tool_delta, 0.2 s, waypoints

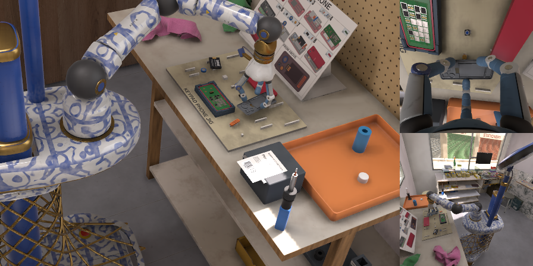R 300 1292 1572, 0 100 0, 99 0 15, 51, tips 0 -32 146, 29 14 145, -32 18 147. Base. Camera 1351, 7 68 73, 100 -10 0

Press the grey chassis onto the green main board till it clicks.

R509478499501500540485t500502499i495500499m509495498 B500500500
